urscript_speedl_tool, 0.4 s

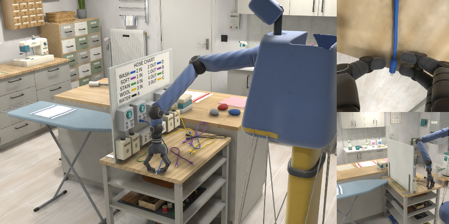R -92 1129 2246, -1 99 -15, 98 -2 -19, 26, tips 0 -25 158, 15 23 160, -15 24 160. Base. Camera 1134, -1 32 95, 100 2 0

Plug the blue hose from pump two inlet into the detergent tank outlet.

speedl(in_tool([-0.002, -0.001, 0.006, 0.00, 0.00, 0.00]), a=5)
rq_move(226)
set_thumb([0.000, 0.014, 0.000])
set_index([0.000, -0.012, -0.002])
set_middle([0.000, -0.012, -0.001])
set_base([0.000, 0.000, 0.000])
